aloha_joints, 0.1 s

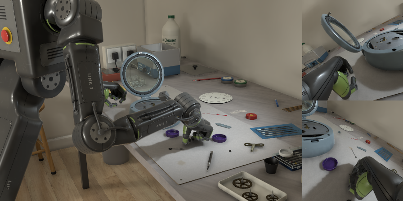R joints -22 21 25 108 51 -59 -10, 346 -365 -1, 6 29 -95, 99 -10 3, 2, tips 18 35 106, 18 60 108, 6 44 74, -10 41 66, -21 39 59. L joints 46 40 -94 109 -13 -45 95, 433 43 26, 22 -29 -93, -91 29 -31, 3, tips 17 -34 107, 18 -60 107, 6 -43 74, -10 -40 66, -21 -39 59. Torso joints 447. Base. Camera -620 -997 554, 73 60 -33, 62 -78 -4
[0.810, 0.700, -1.648, 1.897, -0.234, -0.792, 1.667, 0.03, 0.017, -0.034, 0.107, 0.018, -0.060, 0.107, 0.006, -0.043, 0.074, -0.010, -0.040, 0.066, -0.021, -0.039, 0.059, -0.383, 0.369, 0.429, 1.883, 0.888, -1.021, -0.171, 0.02, 0.018, 0.035, 0.106, 0.018, 0.060, 0.108, 0.006, 0.044, 0.074, -0.010, 0.041, 0.066, -0.021, 0.039, 0.059, 0.447, 0.000, 0.000, 0.000]

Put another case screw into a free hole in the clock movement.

[0.810, 0.700, -1.648, 1.897, -0.234, -0.792, 1.667, 0.03, 0.017, -0.034, 0.107, 0.018, -0.060, 0.107, 0.006, -0.043, 0.073, -0.010, -0.040, 0.066, -0.021, -0.039, 0.059, -0.383, 0.367, 0.428, 1.879, 0.889, -1.017, -0.175, 0.02, 0.018, 0.034, 0.106, 0.018, 0.060, 0.108, 0.006, 0.044, 0.074, -0.010, 0.041, 0.066, -0.022, 0.039, 0.058, 0.447, 0.000, 0.000, 0.000]
